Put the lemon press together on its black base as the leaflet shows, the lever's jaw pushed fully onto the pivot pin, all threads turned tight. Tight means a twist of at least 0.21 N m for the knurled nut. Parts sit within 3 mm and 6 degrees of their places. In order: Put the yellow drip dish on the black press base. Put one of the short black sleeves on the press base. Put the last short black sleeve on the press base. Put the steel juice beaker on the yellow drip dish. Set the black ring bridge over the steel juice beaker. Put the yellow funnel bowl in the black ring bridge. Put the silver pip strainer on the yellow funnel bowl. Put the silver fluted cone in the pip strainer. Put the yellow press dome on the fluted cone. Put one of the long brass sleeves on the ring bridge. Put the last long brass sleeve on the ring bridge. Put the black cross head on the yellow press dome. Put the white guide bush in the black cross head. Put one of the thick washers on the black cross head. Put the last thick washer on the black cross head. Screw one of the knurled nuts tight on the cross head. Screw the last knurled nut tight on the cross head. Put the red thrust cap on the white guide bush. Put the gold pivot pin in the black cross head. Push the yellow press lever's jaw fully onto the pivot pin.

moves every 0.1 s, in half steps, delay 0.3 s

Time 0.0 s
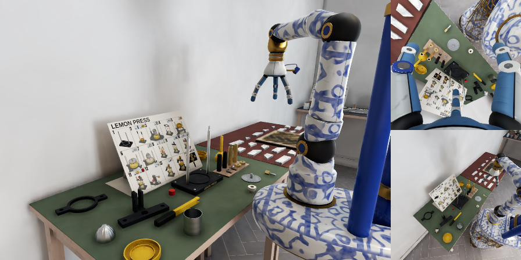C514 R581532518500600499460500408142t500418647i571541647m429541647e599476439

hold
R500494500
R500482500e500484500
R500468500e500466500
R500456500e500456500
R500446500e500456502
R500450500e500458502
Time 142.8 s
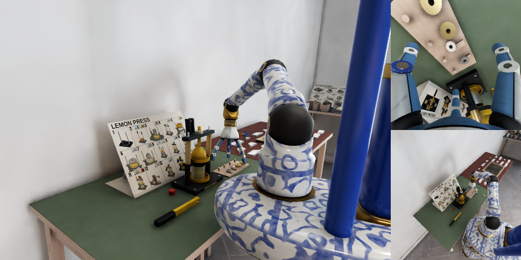C514 R543607543497597478486478404142t500417646i570541647m429541647e570505490

R499502465523516493500t500511500i490495500m510495500
R497510453531520493500t500508500i491494500m509495500
R496520457527518496500t500506500i491495500m509494500
R498532475514510498500t500505500i491495500m509494500
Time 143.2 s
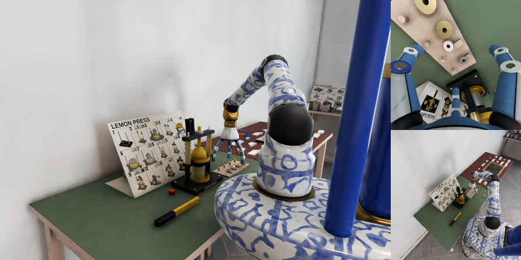C514 R542607540498599485480485403129t500428647i564537647m437537647e571501489

R499530494t500505500i491495500m509494500
R500516500t500506500i491495500m509495500
Rt500507500i491494500m510495500
Rt500508500i490494500m510495500
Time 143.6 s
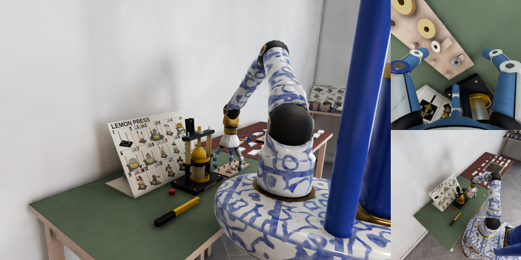C514 R542613533501600500470501405107t500436647i552530647m448530647e568490483

Rt500508500i490494497m510494496
Rt500508500i490494492m510494491
Rt500508500i490494488m510494487
Rt500510497i490494489m510494490
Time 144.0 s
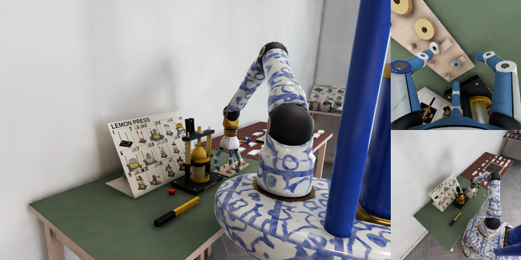C514 R542614534501600500470501405083t500445647i541524647m460524647e567491484

Rt500512491i490495493m510494494
Rt500512488i495497497m503498498
Rt500511489i497498499m503498499
Rt500509494i497498500m503499500
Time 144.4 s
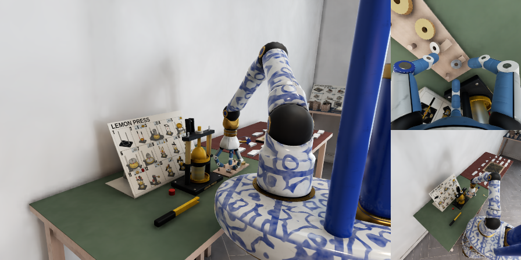C514 R542613534501600500470500405054t500457645i527516634m473516634e567491484

Rt500507498
Rt500503501i499499499m501499499
Rt500498502i494497497m506496497
R500502500t500495500i499500500m500499500
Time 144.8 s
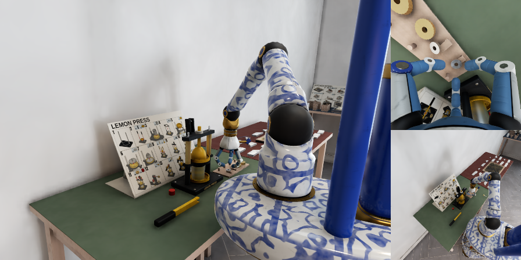C514 R542613534501600500470500405037t500471633i522513633m478513633e567491484

R498510500t500502499i501501501m499501501
R498520500498500502500t500505498
R500524500t500505499
R500520498
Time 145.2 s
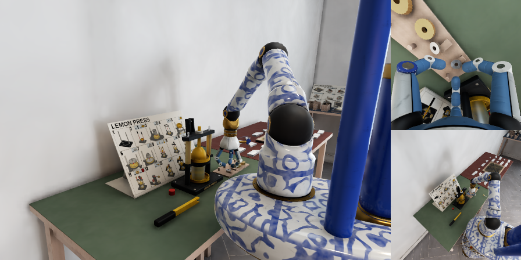C514 R542614534501600500470501405034t500470634i519511632m481511632e567491484

R500510500
R500504500
hold
hold
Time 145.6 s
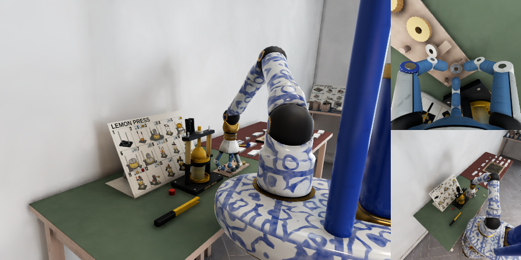C514 R542618533500600499470499405033t500475633i521512632m479512632e567494486

Rt500502500i498499500m502498500
Rt500505500i496498500m504497500
hold
Rt500504500i496497500m504498500
Rt500503500i496497500m504498500
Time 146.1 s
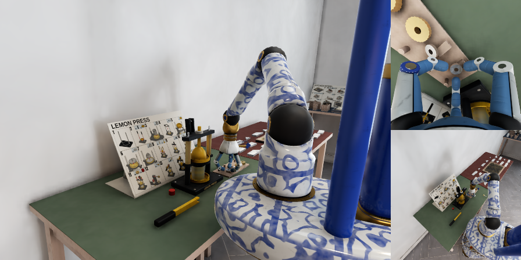C514 R542619534500600499470499405031t500476632i520512632m480512633e567495486

Rt500503500i496497500m504498500
Rt500503500i496498500m504498500
Rt500504500i496498500m504498500
Rt500500499i498499499m502499499
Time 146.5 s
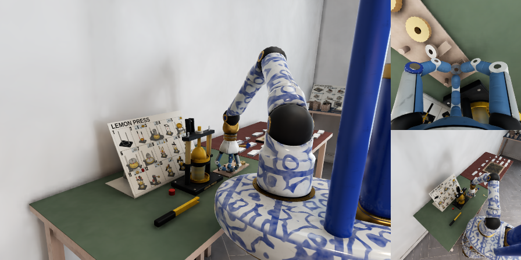C514 R542619534500600499470499405020t500482633i516509633m485509633e567495486

Rt500502497i496498496m504497496
Ri495497496m505497496
Rt500503498
Rm505498497
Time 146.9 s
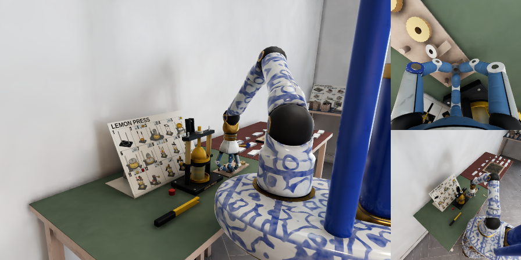C514 R542618534500600499470499405017t500483633i514508633m486508633e567495486

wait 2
R500490500
R500480500
R500472500
R500468500
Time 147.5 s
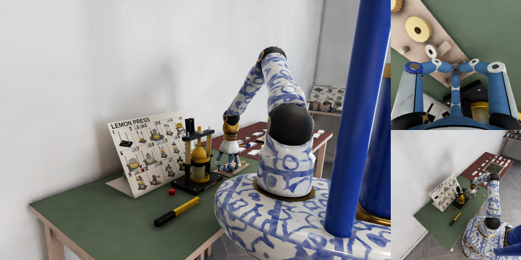C514 R542619534500600499470499405017t500482632i514508633m486508633e567495486

R500478498
hold
hold
hold
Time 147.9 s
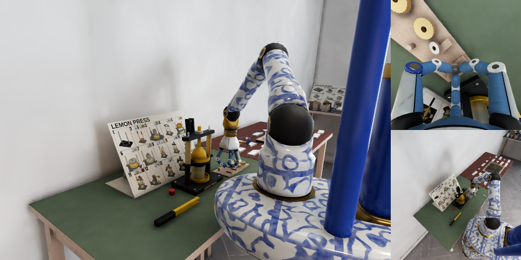C514 R542613534500600499470499405017t500482632i514508633m486508633e568491484

R500480500
R500458500
R500430500
R500408500
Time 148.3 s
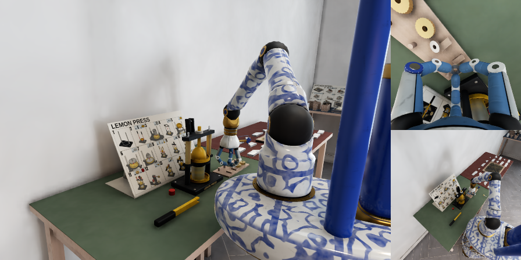C514 R542612533500600499470499405017t500482632i514508633m486508633e568491483

R500392500
R500386498
R500384498
R498384498500502500500
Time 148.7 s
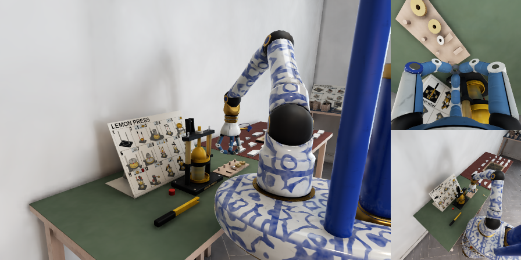C514 R542595533500600500470500405017t500482632i514508633m486508633e569483477

R487388490500506500500e499462455
R475394478498514500500
R450418458498526502500
R428446441498538502500
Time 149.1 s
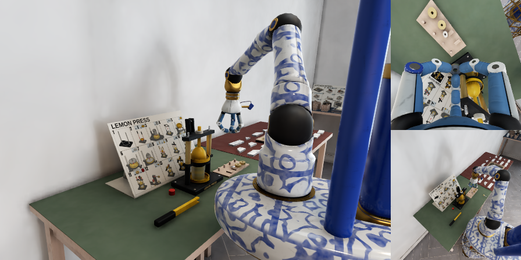C514 R541570533500600501469501405017t500482632i514508633m486508633e570472466

R415472431498546502500
R412488426500548502500
R412496426500548502500
R410496424497550504500
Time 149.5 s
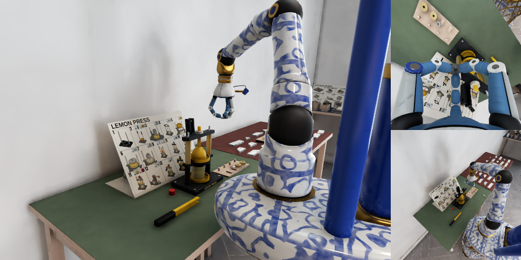C514 R529554523499600500448500414017t500482632i514508633m486508633e565464456

R410496424497550504500t500502499m506498496
R416498429497548504500
R426514438497540504500
R444530453498530502500
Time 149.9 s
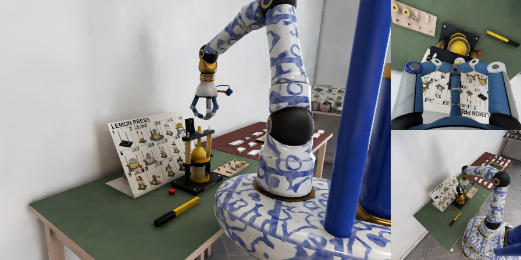C514 R510553506498600501421499439017t500482632i514508633m486508633e557459446

R469538475498518502500
R489534490
R498520498
hold
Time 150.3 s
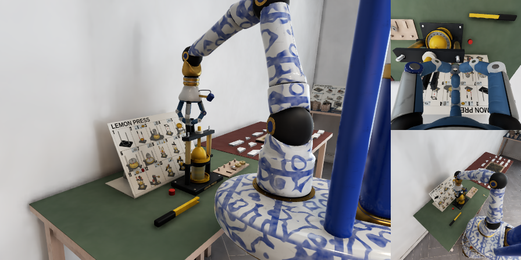C514 R495557494497600500407498462017t500482632i515507633m486508632e551458443

hold
hold
hold
R502504502501500496500
R502510502499500492500
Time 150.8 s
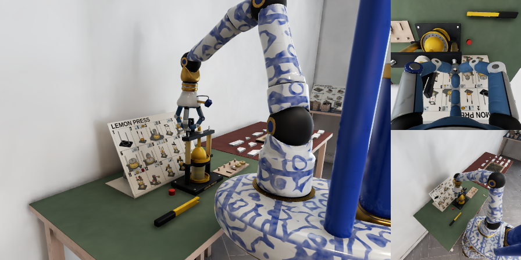C514 R495561494497600500407497464017t500482632i515507633m486508632e550459445

R502514500499500492500
R500514500
R500516500
R500518500
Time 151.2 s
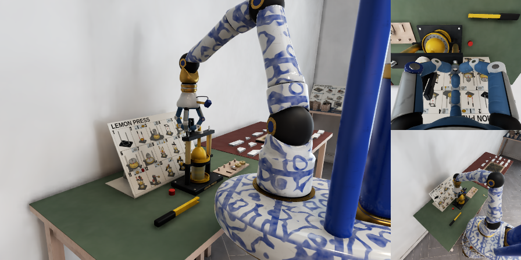C514 R495562494500600500407500464017t500482632i515507633m486508632e549460446

R500518500
R500516500
R500510500
hold
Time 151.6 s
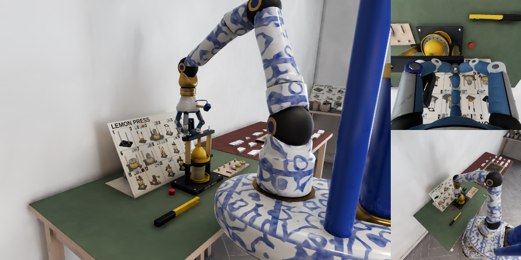C514 R495566494501600500407501464017t500482632i515507633m486508632e548461448

hold
Rt500501499i497499498m503499498
R500498500t500500499i499500500m501500500
Rt500499500i501500500m499501500
R500494500t500498500i502501500m498501500
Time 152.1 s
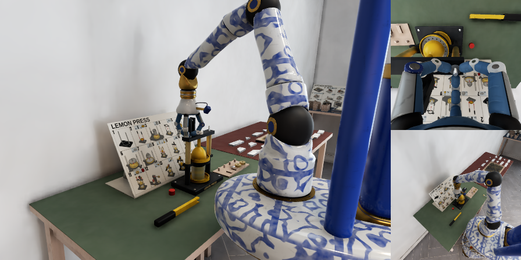C514 R495568494501600500407501464017t500482633i515507632m486508632e547461449

R500478500t500497500i503501500m497501500
R502456502t500494500i506504500m494504500
R512432514500498500500i505504500
R526418528500496500500m496503500
